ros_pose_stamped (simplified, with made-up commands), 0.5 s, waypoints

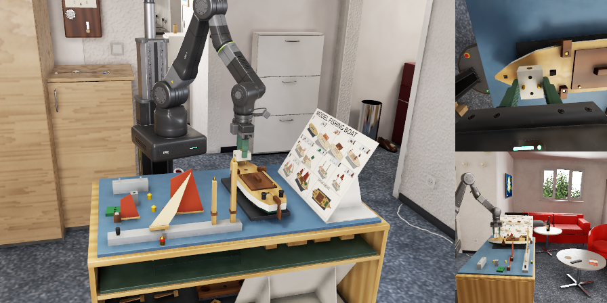R 503 101 141, 0 0 -100, 98 -20 0, 41. Base. Camera 1787 -701 713, -81 47 -35, 49 87 3
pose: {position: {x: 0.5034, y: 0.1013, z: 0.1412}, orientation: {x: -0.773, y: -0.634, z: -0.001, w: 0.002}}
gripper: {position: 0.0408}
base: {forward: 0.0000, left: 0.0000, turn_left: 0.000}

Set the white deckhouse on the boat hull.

pose: {position: {x: 0.5032, y: 0.1012, z: 0.1315}, orientation: {x: -0.773, y: -0.634, z: 0.001, w: 0.001}}
gripper: {position: 0.0308}
base: {forward: 0.0001, left: 0.0002, turn_left: 0.000}
